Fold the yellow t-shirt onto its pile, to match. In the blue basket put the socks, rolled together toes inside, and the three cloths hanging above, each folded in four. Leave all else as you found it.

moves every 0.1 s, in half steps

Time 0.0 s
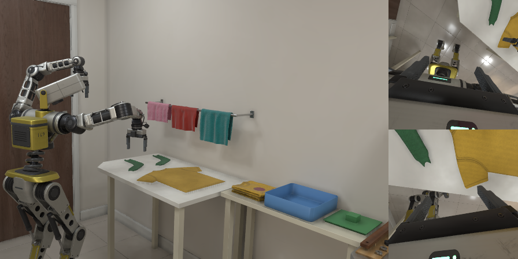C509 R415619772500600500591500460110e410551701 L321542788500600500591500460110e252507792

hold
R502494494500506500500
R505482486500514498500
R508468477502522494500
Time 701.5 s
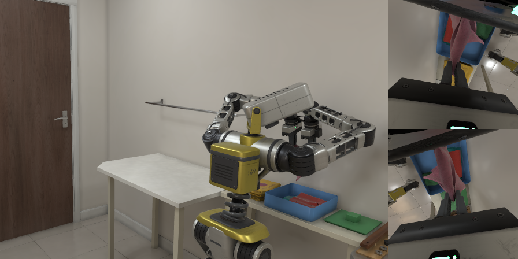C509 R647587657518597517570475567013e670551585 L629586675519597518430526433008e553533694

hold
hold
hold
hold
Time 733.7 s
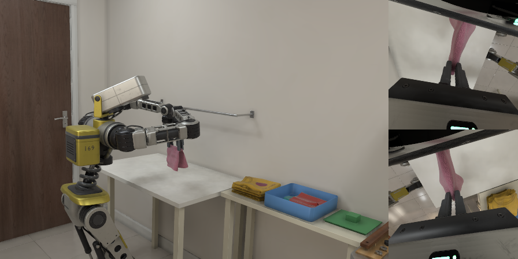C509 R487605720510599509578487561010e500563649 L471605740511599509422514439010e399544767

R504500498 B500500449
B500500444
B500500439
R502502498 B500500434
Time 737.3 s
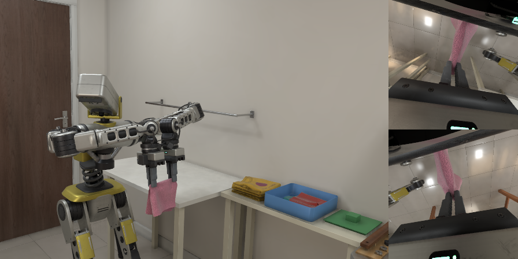C509 R470605558510599491571487430008e398563537 L488605577510599490429514569010e503544652

B553500500
B559500500
B564500499
B567500499
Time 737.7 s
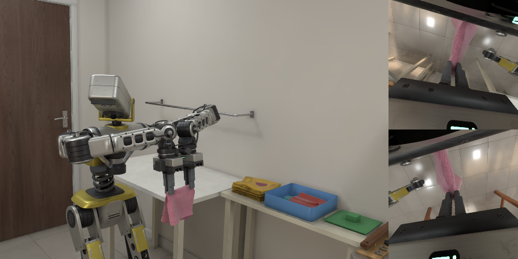C509 R489605540510599491570487430008e415563520 L506605558510599490429514569010e521544634

B569500499
B569500500
B568500500
B565500499
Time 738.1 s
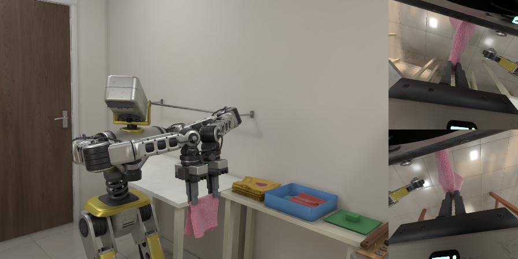C509 R510605519510599491570487430008e436563499 L527605537510599490429514569010e542544613

B560500499
B554500500
B547500500
B539500500
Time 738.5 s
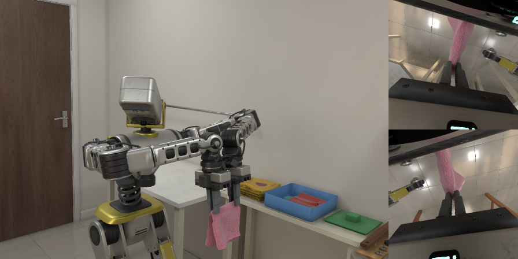C509 R525605503510599491570487430008e453563482 L543605522510599490429514569010e559544597

L500500502 B530500499
B520500500
B510500500
B504500502
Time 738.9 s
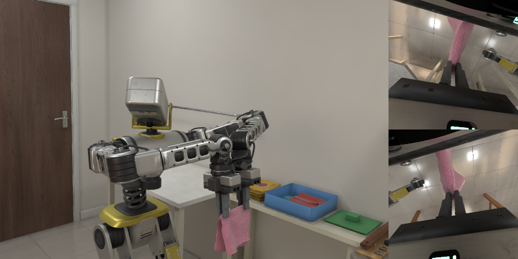C509 R531605498510599491570487430008e460563476 L549605516510599490429514569010e565544590

B503500507
B507500514
B511500522
R502502498500498500500 B515500528
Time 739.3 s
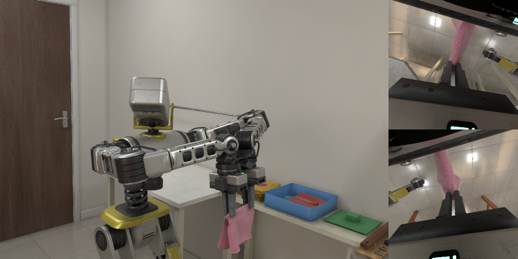C509 R537605500510599491574487434008e466563474 L554605519511599491426514566010e567544592

L504500502 B518500535
B522501541
B525501547
B527501552
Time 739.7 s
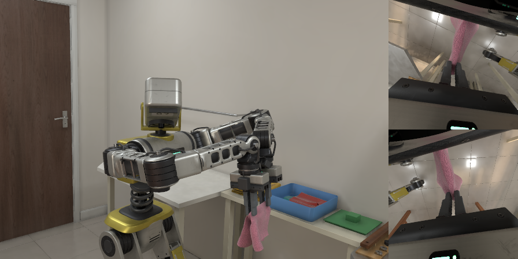C509 R555605504511599493582487444008e486563470 L570605525512599492418514556010e573544600

B529502558
R500502500 B532502563
B535502568
B537502572
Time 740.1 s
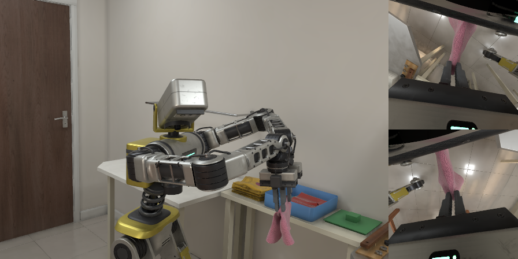C509 R581605516513599495591487461008e518563469 L591605540513599495409514539010e580544612

B539503575
L502500504 B540503578
B541503581
B542503583
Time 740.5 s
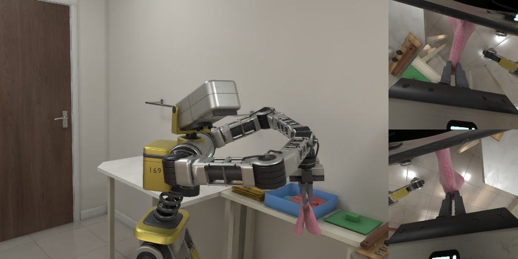C509 R608605537513599498598487483008e558563476 L613605562514599498402514517010e584544630

L500500504 B544504585
R502502500498500500504 B544504586
B544503586
R500500500 B544503586
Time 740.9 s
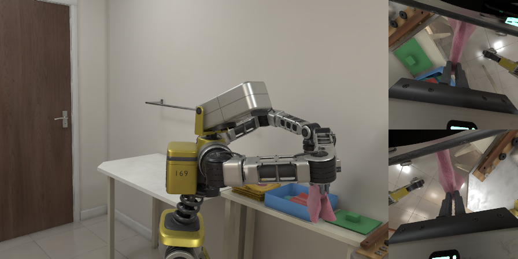C509 R632605566513599501599487508008e598563495 L629605591514599501401514491010e585544650

B544503585
B543504584
B542503582
B540503580
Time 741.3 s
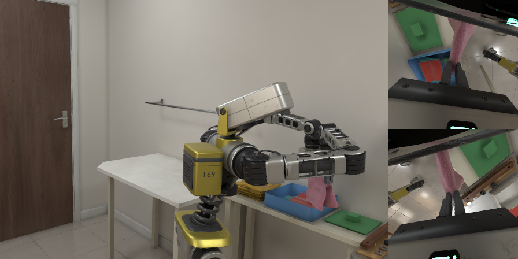C509 R647605599512599505594487533007e632563522 L638605623513599505407514467010e581544669

B539503577
B537503573
B536502569
B533502565
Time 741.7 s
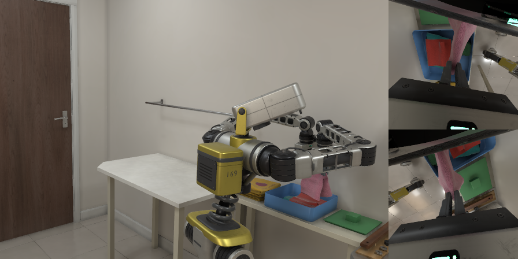C509 R653605630511599507584487552007e655563552 L639605652512599507416514448010e573544684

L500500500 B531502560
R500500498 B528501555
B525501549
R502502496 B522501544
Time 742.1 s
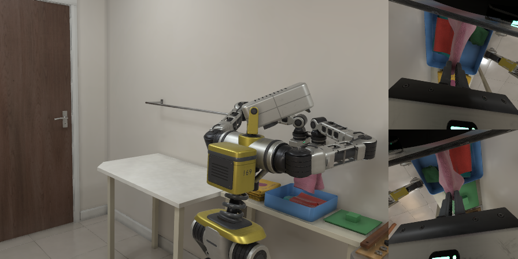C509 R653605653510599509575487564007e668563578 L636605672510599509425514435010e565544694

B519501538
B516500531
R502500498 B513500524
B509500517
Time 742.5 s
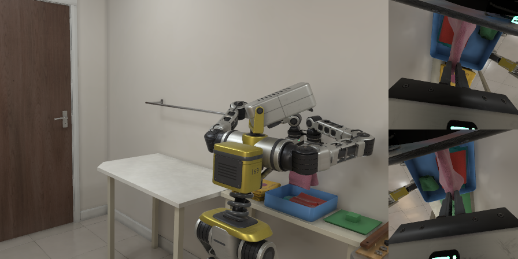C509 R652605666509599510569487571007e674563594 L633605683510599510431514429010e560544700

R502500498500500500500 L500500500 B505500511
hold
hold
hold
